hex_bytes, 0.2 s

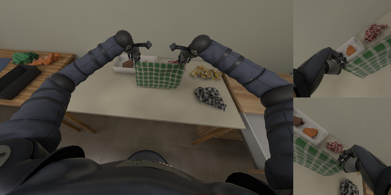R 213 378 521, 2 99 13, 11 -13 98, 0, tips 16 47 122, 25 56 125, 4 56 124, -12 52 122, -27 54 109. L -66 377 553, 1 99 13, -11 13 -99, 0, tips 17 -50 121, 30 -54 125, 5 -56 125, -12 -51 122, -28 -52 109. Base. Head 8 55. Camera 1465, 0 82 57, 100 0 0

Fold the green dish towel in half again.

800800800800800800FFF800800800800800800800800800800800800800800800800800800800800800FFF800800800800800800800800800800800800800800800800800800800800
